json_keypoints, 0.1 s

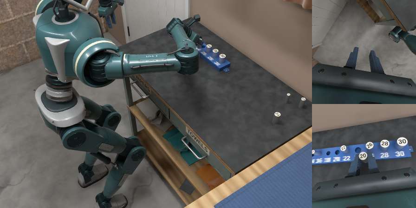R 593 -104 894, 70 8 -71, 12 -99 0, 19. L 350 335 865, 10 0 -100, -86 -51 -8, 30. Base. Camera -279 -1203 1884, 34 62 -71, 84 -54 -6
{"right": {"points": [509.3, -113.7, 978.9, 591.2, -84.4, 894.0, 595.8, -123.1, 894.0]}, "left": {"points": [338.2, 335.6, 984.8, 328.4, 322.7, 863.3, 371.2, 348.2, 867.4]}, "base": [0.0, 0.0, 0.000]}

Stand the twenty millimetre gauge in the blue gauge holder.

{"right": {"points": [511.6, -73.9, 979.2, 594.0, -50.4, 894.6, 597.2, -70.2, 894.6]}, "left": {"points": [337.9, 335.5, 985.0, 328.2, 322.5, 863.5, 371.0, 348.0, 867.7]}, "base": [0.1, 0.0, 0.000]}
